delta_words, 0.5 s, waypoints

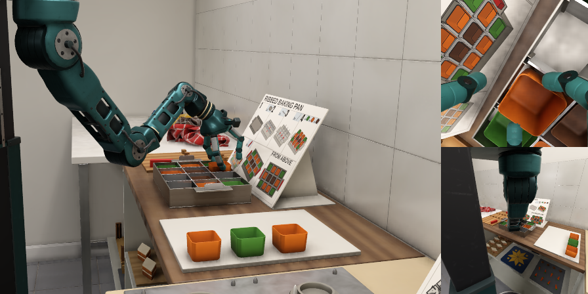R 23 344 1506, 30 95 8, -91 31 -27, 68, tips 0 -42 153, 36 21 152, -37 21 152. Base. Camera 424, 0 20 98, 100 -2 0

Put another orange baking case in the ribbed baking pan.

R right 0 open 11t500493500i506503500m496502500
